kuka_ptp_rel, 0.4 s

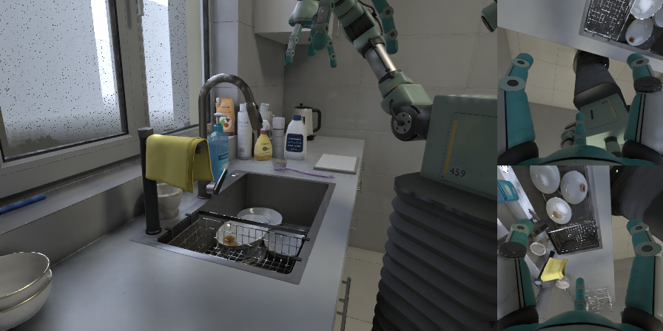R joints 1 136 29 90 -95 141 56, 312 -388 675, 2 -1 -100, -1 100 -1, 142, tips 0 -82 147, 71 41 147, -71 41 147. L joints 142 -15 -117 30 -96 154 -109, 449 -68 685, 0 0 -100, 0 -100 0, 142, tips 0 82 147, 71 -41 147, -71 -41 147. Torso joints 325. Camera 799 369 635, -38 -88 -28, -92 39 2

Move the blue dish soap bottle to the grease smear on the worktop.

R: PTP_REL {A1 1.91, A2 -5.86, A3 0.73, A4 -4.47, A5 -3.29, A6 -9.89, A7 -4.01}
L: PTP_REL {A1 -0.05, A2 -0.11, A3 -0.14, A4 -0.19, A5 -0.05, A6 0.14, A7 -0.21}
